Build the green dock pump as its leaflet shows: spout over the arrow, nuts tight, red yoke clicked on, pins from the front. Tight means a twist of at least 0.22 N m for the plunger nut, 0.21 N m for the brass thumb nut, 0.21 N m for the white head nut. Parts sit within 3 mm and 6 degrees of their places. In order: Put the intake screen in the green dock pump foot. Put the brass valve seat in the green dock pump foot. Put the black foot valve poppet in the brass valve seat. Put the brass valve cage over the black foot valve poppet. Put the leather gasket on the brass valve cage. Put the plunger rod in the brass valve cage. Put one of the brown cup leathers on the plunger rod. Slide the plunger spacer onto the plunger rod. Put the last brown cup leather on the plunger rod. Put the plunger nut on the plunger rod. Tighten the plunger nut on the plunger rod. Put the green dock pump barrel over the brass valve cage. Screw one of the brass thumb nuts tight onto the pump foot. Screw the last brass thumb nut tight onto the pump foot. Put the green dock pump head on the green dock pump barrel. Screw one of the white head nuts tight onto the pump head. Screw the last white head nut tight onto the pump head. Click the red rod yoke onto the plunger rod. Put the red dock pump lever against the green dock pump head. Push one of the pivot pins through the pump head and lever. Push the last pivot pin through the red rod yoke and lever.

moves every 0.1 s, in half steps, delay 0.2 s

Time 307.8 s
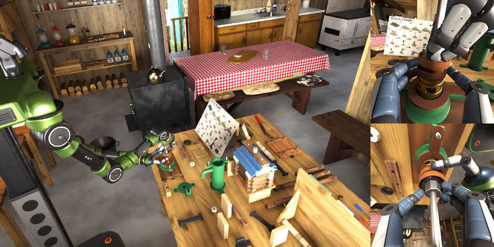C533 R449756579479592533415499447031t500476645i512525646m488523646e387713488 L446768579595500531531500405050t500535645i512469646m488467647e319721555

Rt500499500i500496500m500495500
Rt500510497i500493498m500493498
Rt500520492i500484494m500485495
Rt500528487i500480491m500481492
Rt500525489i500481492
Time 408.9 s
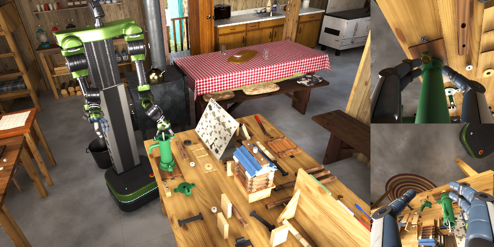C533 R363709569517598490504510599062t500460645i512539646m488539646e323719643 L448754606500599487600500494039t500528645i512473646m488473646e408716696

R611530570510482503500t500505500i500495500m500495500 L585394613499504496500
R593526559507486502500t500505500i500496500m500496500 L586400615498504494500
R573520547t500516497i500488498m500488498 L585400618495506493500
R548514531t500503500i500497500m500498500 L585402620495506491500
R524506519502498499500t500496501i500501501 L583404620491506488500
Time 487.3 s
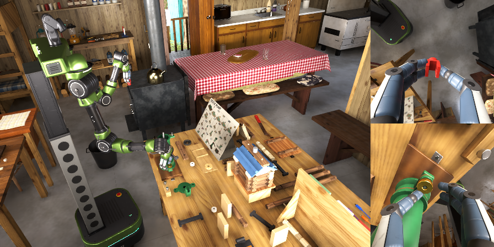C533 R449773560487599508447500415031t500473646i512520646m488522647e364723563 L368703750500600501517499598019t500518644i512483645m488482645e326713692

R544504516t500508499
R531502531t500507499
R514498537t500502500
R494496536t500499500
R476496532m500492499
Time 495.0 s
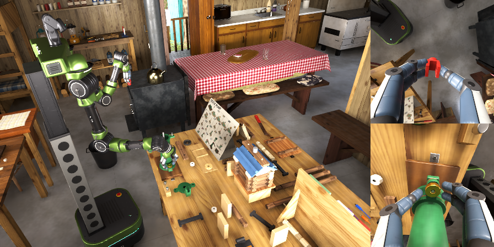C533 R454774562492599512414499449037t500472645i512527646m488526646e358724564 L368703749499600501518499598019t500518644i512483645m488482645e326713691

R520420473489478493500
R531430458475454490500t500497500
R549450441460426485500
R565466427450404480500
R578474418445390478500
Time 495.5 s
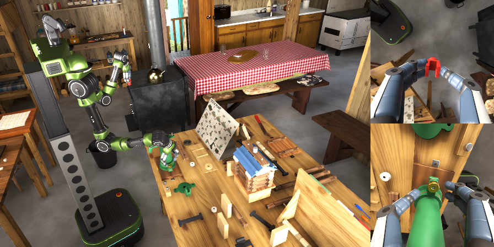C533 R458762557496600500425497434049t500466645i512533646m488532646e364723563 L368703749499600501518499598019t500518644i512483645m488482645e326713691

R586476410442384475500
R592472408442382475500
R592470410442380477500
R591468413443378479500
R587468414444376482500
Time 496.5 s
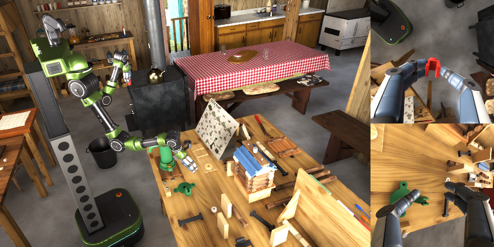C533 R491753525556578473546443432049t500466645i512533646m488533646e386717555 L368703749499600501518499598019t500518644i512483645m488482645e326713691

R513502448462370506500
R498510456465368509500
R486514463466368513500
R473520467468368516500
R464524473470368517500
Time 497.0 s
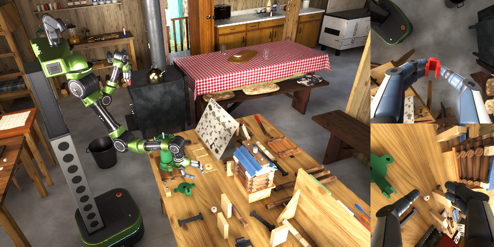C533 R496753514564576511575435515049t500466645i512533646m488533646e396712546 L368703749499600501518499598019t500518644i512483645m488482645e326713691

R459526475471368519500
R457528477473368519500
R458528479473370519500
R463528480475372518500
R472524483475382518500
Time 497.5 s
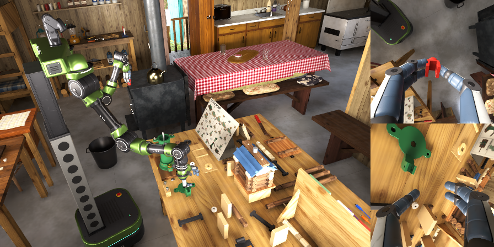C533 R489758510534586538543450575049t500466645i512533646m488533646e400708541 L368703749499600501518499598019t500518644i512483645m488482645e326713691

R482520485478392515500
R488516490481410511500
R493512492484428508500
R494508496489452504500
hold
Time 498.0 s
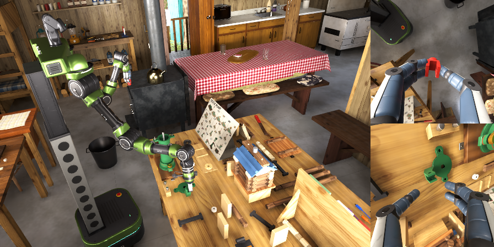C533 R485763507496593536483464592049t500466645i512533646m488533646e405704540 L368703749499600501518499598019t500518644i512483645m488482645e326713691

hold
hold
hold
hold
hold
hold
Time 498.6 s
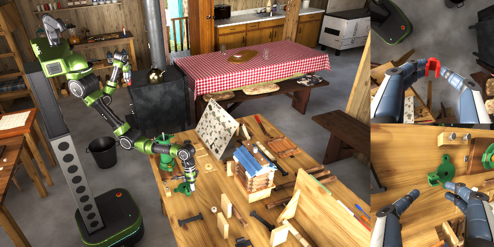C533 R484764506490595531469467589049t500466645i512533646m488533646e406704541 L368703749499600501518499598019t500518644i512483645m488482645e326713691

R497496503
hold
hold
hold
R498498501
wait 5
R493522509
R490544519
R488562526
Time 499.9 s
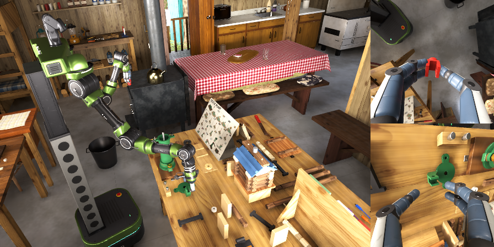C533 R484764507490595531469467589049t500466645i512533646m488533646e406704541 L368703749499600501518499598019t500518644i512483645m488482645e326713691

R488564526
R489560523
R491554521
R492546518
R492538514
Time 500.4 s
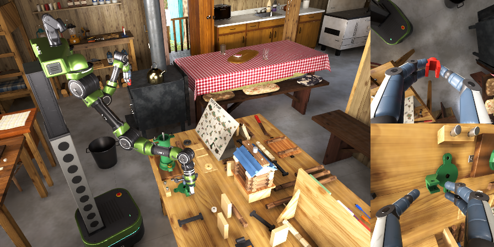C533 R483774511489594531469467589049t500466645i512533646m488533646e404706543 L368703749499600501518499598019t500518644i512483645m488482645e326713691

R495524508
hold
hold
hold
hold
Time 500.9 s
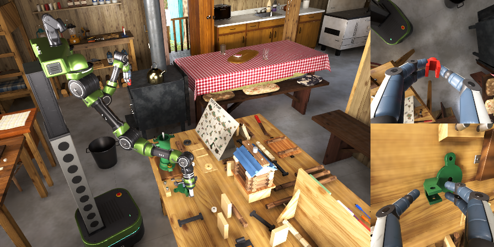C533 R482781513489595531469467589049t500466645i512533646m488533646e404706544 L368703749499600501518499598019t500518644i512483645m488482645e326713691

Rt500504500i500496500m500497500
Rt500512500i500488500m500489500
Ri500488500
Rt500512500i500488500m500489500
Rt500512500i500488500m500489500
Rt500502500i500499500m500496501
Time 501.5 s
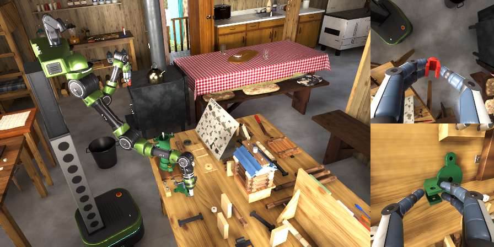C533 R482782513490595531469467589030t500476645i512523647m488524646e404706544 L368703749499600501518499598019t500518644i512483645m488482645e326713691

Rt500507497i500496498m500497499
Rt500517491i500487494m500489495
Rt500527485i500479490m500481491
hold
Rt500526487i500478491m500480492
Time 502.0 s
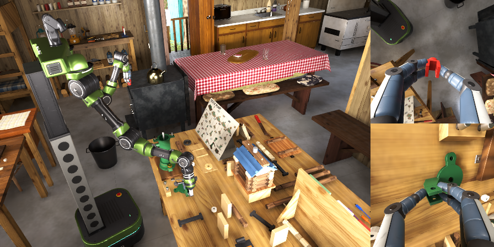C533 R482782513490595531469467589020t500481644i512518646m488519646e404706544 L368703749499600501518499598019t500518644i512483645m488482645e326713691

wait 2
R496474501
R499452503500498500500
R503422509501498502500
R510402522501496504500t500525489i500476490m500479491
R521386545503496507500t500524489i500475489m500477489
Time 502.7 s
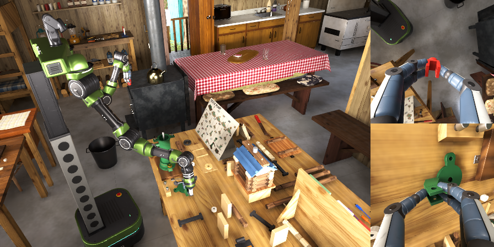C533 R482780513490595531469468589019t500482644i512519646m488519646e403707545 L368703749499600501518499598019t500518644i512483645m488482645e326713691

R531384572502492512500
R537390593503490514500
R539402609504488516500
R536414619506486515500
R530422627505484513500
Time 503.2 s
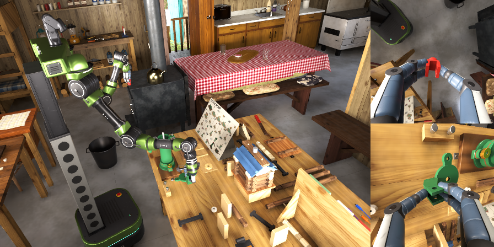C533 R486761522484594530467467589020t500483643i512520647m488520647e407705548 L368702749499600501518499598019t500518644i512483645m488482645e326713691

R524428632507482512500
R519434636506482511500t500523490
R514440640506480511500
R510446641504480511500
R504452644503480509500
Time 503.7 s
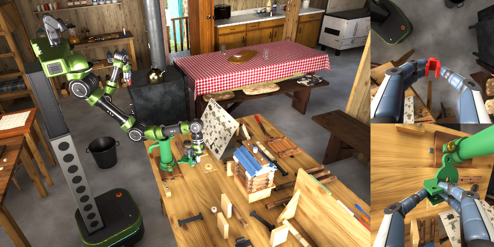C533 R492748546473592529461462584020t500483643i512520647m488520647e415701557 L368703749499600501518499598019t500518644i512483645m488482645e326713691

R499454646503480509500
R492460646503478509500
R488460645503478509500
R484464645503478507500i500474488m500477489
R478466647502480506500
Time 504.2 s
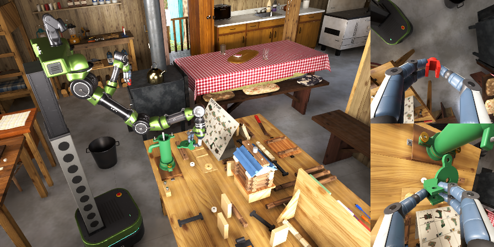C533 R493739574464590525453459578020t500483643i512520647m488519647e419697569 L368703749499600501518499598019t500518644i512483645m488482645e326713691

R475468646504480505500
R471468645504480505500
R466470643504480505500
R461470642501480504500
R457470642501480504500t500523491
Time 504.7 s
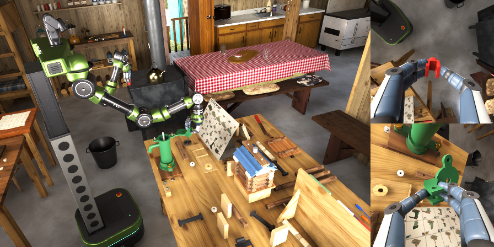C533 R490734602458589520443457571020t500483643i512519647m488519646e420694582 L368703749499600501518499598019t500518644i512483645m488482645e326713691

R452470642501480502500
R449472638503482501500
R445472638503482501500
R441472635503484501500
R437470634502484499500
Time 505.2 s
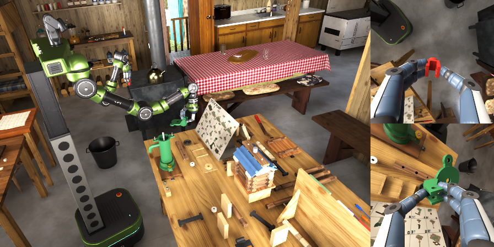C533 R482730630455588514435457563020t500482644i512519647m488519646e418690597 L368703749499600501518499598019t500518644i512483645m488482645e326713691

R436470631504484499500
R433468630504486499500
R428468627504486499500
R425466626503488497500
R423462625504488494500
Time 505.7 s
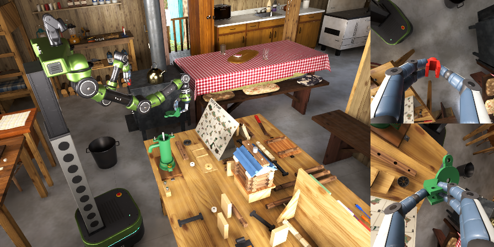C533 R469725658455589509427458554020t500482644i512519647m488519646e412686613 L368703749499600501518499598019t500518644i512483645m488482645e326713691

R421462621504490494500
R421458619506492493500
R417456616506492493500
R417454614508494493500
R414450613508496493500
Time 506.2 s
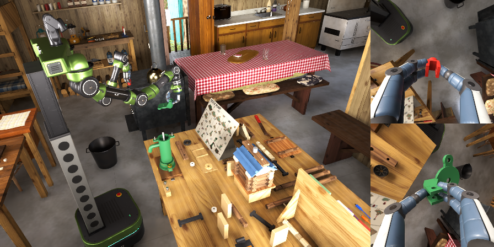C533 R456720680459591507422461549020t500482644i512519647m488518646e407681623 L368703750499600501518499598019t500518644i512483645m488482645e326713691

R413446609510498492500
R413442605509498490500
R417440599511500489500
R421442591512500491500
R431446577510502492500
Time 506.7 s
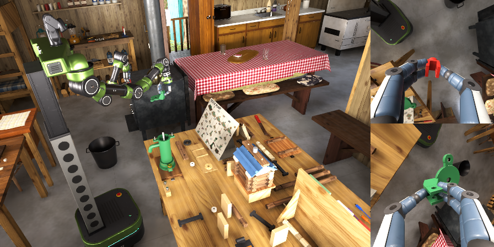C533 R440712703465593509418464545020t500482644i512519647m488519646e398675635 L368703750499600501518499598019t500518644i512483645m488482645e326713691

R444454561509502495500
R463466539
Rt500523491i500475487
hold
R497492497503500501500
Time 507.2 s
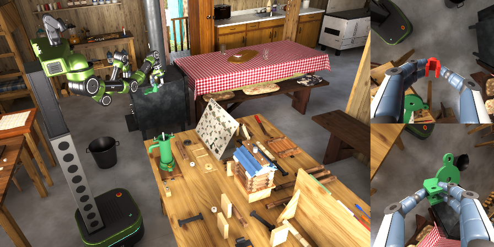C533 R427703719471595514416468543020t500482644i512518647m488519646e391668643 L368703750499600501518499598019t500518644i512483645m488482645e326713691

hold
hold
hold
R498492494 B498500494
B495499483
